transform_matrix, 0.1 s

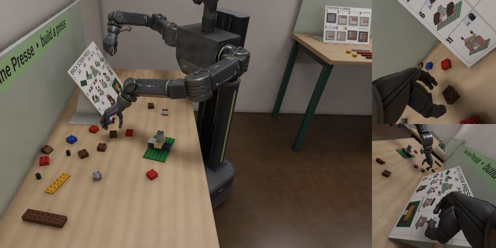R 310 -441 202, 0 -1 -100, 82 58 -1, 7, tips 15 26 91, 15 54 92, 5 37 63, -9 34 55, -18 33 50. L 570 -33 58, 10 16 -98, -85 52 0, 44, tips 12 -11 104, 20 -68 106, 5 -68 105, -8 -34 56, -18 -33 50. Base. Camera 1035 836 737, -60 -57 -56, -72 69 8
right matrix: -0.576 0.818 -0.004 0.310 0.818 0.576 -0.008 -0.441 -0.004 -0.008 -1.000 0.202; gripper: 0.007; thumb: 0.015 0.026 0.091; index: 0.015 0.054 0.092; middle: 0.005 0.037 0.063; ring: -0.009 0.034 0.055; little: -0.018 0.033 0.050
left matrix: -0.510 -0.855 0.097 0.570 -0.840 0.519 0.159 -0.033 -0.186 0.000 -0.983 0.058; gripper: 0.044; thumb: 0.012 -0.011 0.104; index: 0.020 -0.068 0.106; middle: 0.005 -0.068 0.105; ring: -0.008 -0.034 0.056; little: -0.018 -0.033 0.050
base: 0.000 0.000 0.000

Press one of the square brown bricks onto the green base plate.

right matrix: -0.576 0.818 -0.005 0.310 0.818 0.576 -0.008 -0.441 -0.004 -0.009 -1.000 0.202; thumb: 0.014 0.025 0.091; index: 0.014 0.053 0.092; little: -0.018 0.033 0.051
left matrix: -0.517 -0.850 0.099 0.568 -0.833 0.527 0.168 -0.042 -0.194 0.004 -0.981 0.031; thumb: 0.013 -0.011 0.104; little: -0.017 -0.033 0.049
